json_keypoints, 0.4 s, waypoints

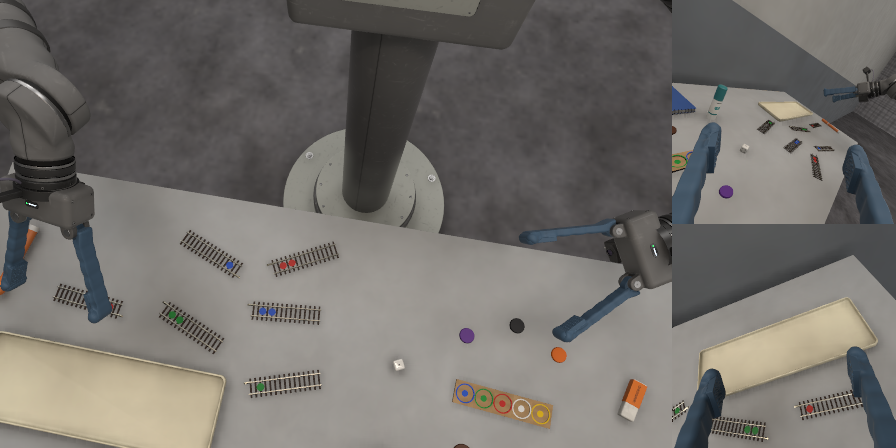R 518 -401 169, 76 -4 -65, -17 -98 -14, 124. L 409 247 168, 48 -87 -7, -82 -48 32, 124. Camera 561 -25 838, -28 -3 -96, -15 99 1
{"right": {"points": [426.3, -396.0, 246.4, 530.2, -331.0, 178.7, 505.5, -471.5, 159.1]}, "left": {"points": [350.8, 351.2, 176.2, 349.9, 212.0, 190.5, 467.8, 281.0, 145.0]}}

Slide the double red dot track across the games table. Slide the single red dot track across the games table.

{"right": {"points": [411.3, -401.2, 239.1, 493.0, -338.2, 144.5, 476.4, -481.3, 144.4]}, "left": {"points": [351.6, 350.2, 176.2, 349.4, 211.0, 189.9, 467.9, 279.1, 144.6]}}
